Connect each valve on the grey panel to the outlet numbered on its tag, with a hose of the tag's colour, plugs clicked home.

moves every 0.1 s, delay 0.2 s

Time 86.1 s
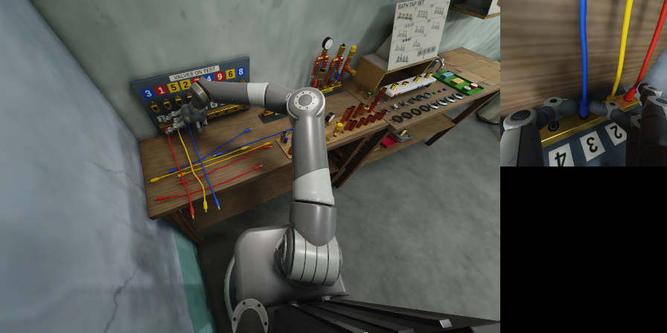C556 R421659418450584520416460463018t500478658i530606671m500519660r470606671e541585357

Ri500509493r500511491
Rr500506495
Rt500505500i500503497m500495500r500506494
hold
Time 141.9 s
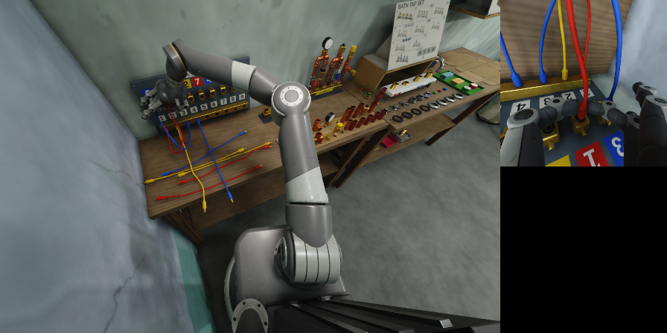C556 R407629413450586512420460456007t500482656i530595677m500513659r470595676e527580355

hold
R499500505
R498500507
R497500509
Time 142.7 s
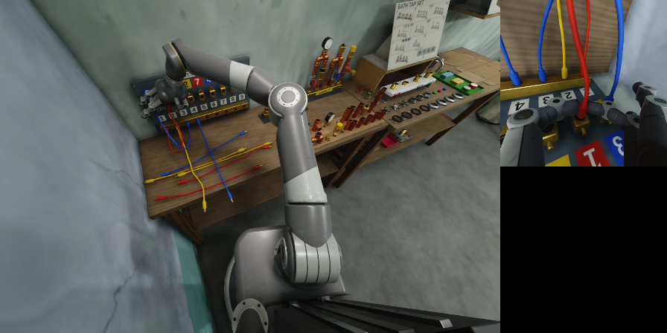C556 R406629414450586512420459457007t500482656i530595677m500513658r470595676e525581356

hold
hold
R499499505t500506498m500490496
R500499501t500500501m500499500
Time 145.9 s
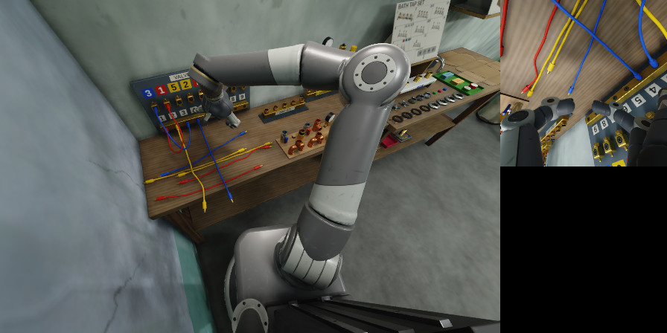C556 R473632397505594534418484555027t500473658i530625657m500523660r470625657e556547330

R521535488496526497500e491509512
R516538489496521497500e493513515
R511537491497516498500
R506528495498509499500
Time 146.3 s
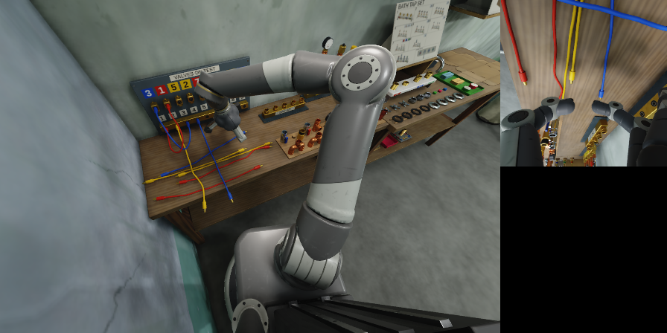C556 R485646392522595523446492584027t500473658i530625657m500523660r470625657e553549332

R502518498
R500509499
R500503500
hold
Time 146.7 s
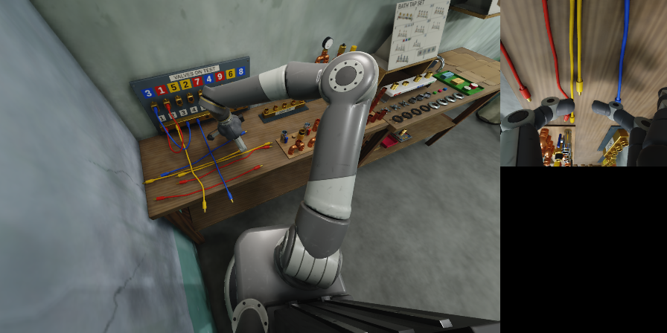C556 R487658390526595518456495590027t500473658i530625657m500523660r470625657e551554337

hold
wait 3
R500509498
R500518496500499501500
R501521496500498501500e504511508
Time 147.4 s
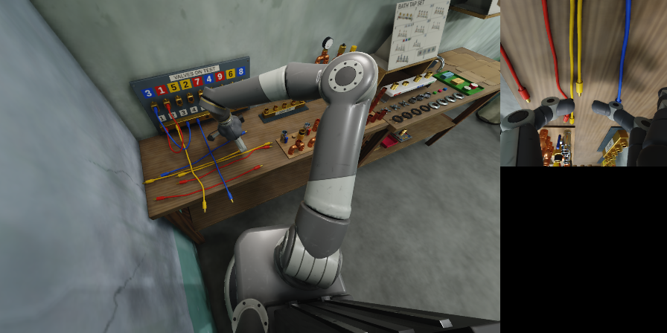C556 R487658390525595518456495590027t500473658i530625657m500523660r470625657e551554338

R501520498
R499515501500499500500
R497509504
R496503508
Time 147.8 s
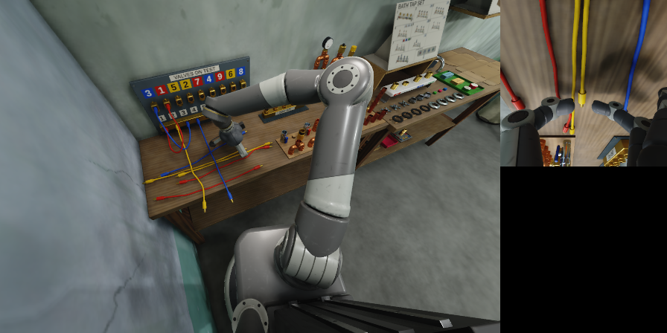C556 R487666389524595518454495589027t500473658i530625657m500523660r470625657e552558341

R495502510
R495503509
R497505506
R499506502
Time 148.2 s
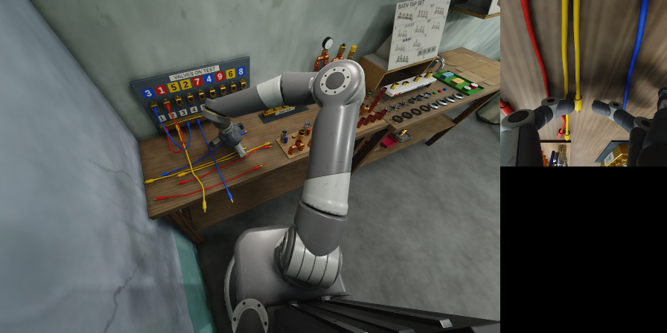C556 R485669392524595518454495589027t500473658i530625657m500523660r470625657e550560343

R500506500
hold
R500505500
Rt500500502
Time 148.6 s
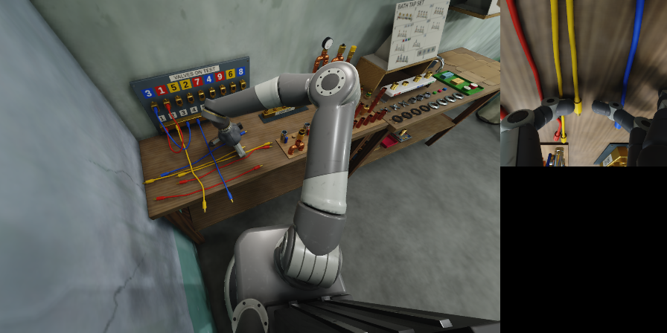C556 R485671393524595518454495589026t500474657i530625657m500523660r470625657e549561344

R500504500
Rt500499503
hold
Rt500498502m500496500
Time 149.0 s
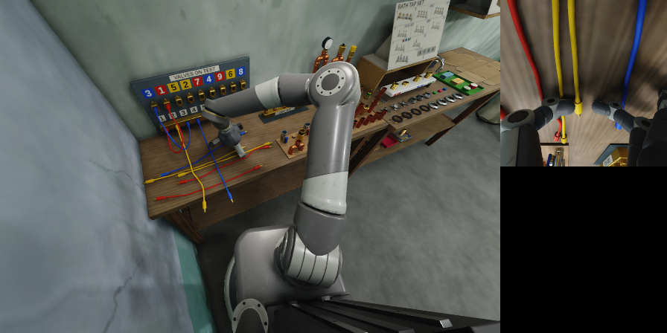C556 R485671393524595518454495589026t500474656i530625657m500523660r470625657e549561344

hold
Rm500496500
Rm500496500
Rm500496500
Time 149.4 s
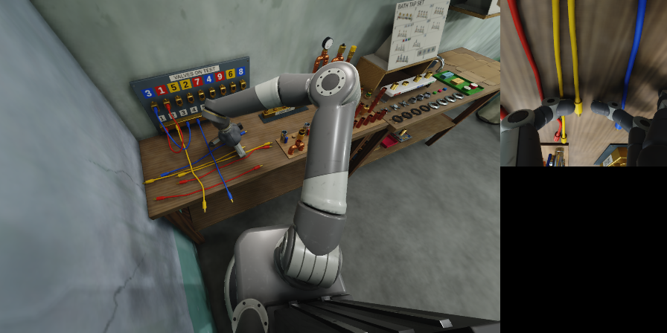C556 R485671393524595518454495589023t500474656i530625657m500521660r470625657e549561344

Rm500496500
Rm500496501
Rm500496501
Rt500499502m500495500
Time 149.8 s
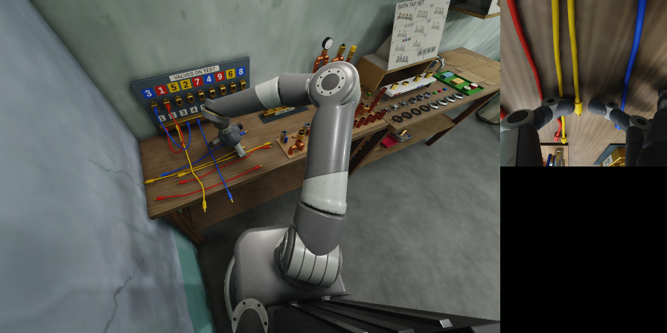C556 R485671393524595518454495589019t500474656i530625657m500516660r470625657e549561344

Rm500494500
Rm500494500
Rm500495500
Rm500494500
